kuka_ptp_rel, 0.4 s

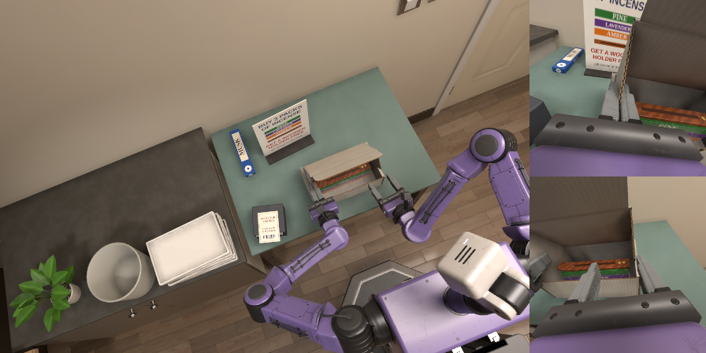R joints 101 13 43 129 -34 121 94, 454 -52 160, 95 6 -29, 7 -100 3, 61. L joints 53 52 84 118 -55 82 82, 543 162 124, 98 -2 -21, -2 -100 0, 6. Torso joints 821. Base. Camera 132 282 1488, 36 2 -93, -36 -92 -16

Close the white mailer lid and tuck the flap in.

R: PTP_REL {A1 4.40, A2 6.34, A3 15.94, A4 3.17, A5 24.32, A6 -17.99, A7 -14.62}
R: GRIP(75.8)
L: GRIP(0.3)
